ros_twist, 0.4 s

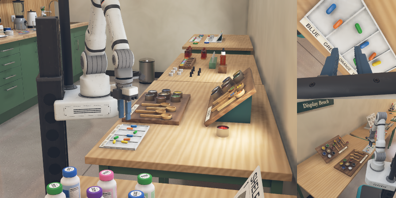R 169 -420 78, 0 0 -100, 61 -79 0, 28. Base. Camera 58 -1883 541, 13 96 -26, 99 -14 -1

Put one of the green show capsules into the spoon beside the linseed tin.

twist: {linear: {x: -0.083, y: -0.124, z: -0.056}, angular: {x: 0.00, y: -0.01, z: 0.53}}
gripper: {position: 0.028}
cmd_vel: {linear: {x: 0.000, y: 0.000}, angular: {z: 0.000}}
